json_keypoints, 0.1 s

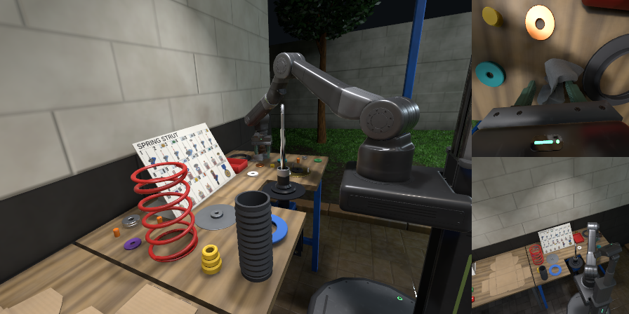R 625 -355 22, 0 0 -100, 98 19 0, 60. Base. Camera 128 794 418, 49 -82 -30, -87 -49 -8
{"arm": {"points": [625.5, -355.3, 142.3, 586.1, -363.1, 22.3, 664.7, -347.5, 22.2]}, "base": [0.0, 0.0, 0.000]}

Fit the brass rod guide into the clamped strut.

{"arm": {"points": [626.1, -354.4, 156.9, 586.6, -362.2, 37.0, 665.2, -346.6, 36.8]}, "base": [0.1, 0.0, 0.000]}
